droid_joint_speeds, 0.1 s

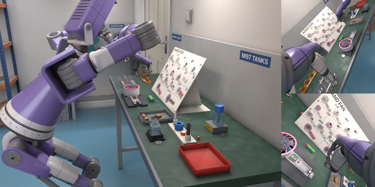R joints 151 8 -95 117 77 -93 96, 429 68 144, 2 -18 -98, 99 15 0, 0, tips 18 35 106, 19 56 108, 7 45 64, -10 43 56. L joints 105 117 -52 120 125 -69 -29, 339 401 187, 0 0 -100, -82 57 0, 96, tips 15 12 123, 21 -106 124, 4 -106 125, -13 -107 122. Torso joints 287. Base. Camera 127 -1183 480, 21 93 -31, 97 -22 -1

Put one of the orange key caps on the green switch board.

[-0.41, -0.81, 0.08, -0.50, -0.19, -0.39, 0.50, 1.00, 0.000, 0.000, 0.000, 0.000, 0.000, 0.000, 0.000, 0.000, 0.000, 0.000, 0.000, 0.000, 0.00, 0.00, -0.02, 0.00, -0.01, 0.02, -0.01, 0.00, 0.000, 0.000, 0.000, 0.000, 0.000, 0.000, 0.000, 0.000, 0.000, 0.000, 0.000, 0.000, 0.006, 0.000, 0.000, 0.00]
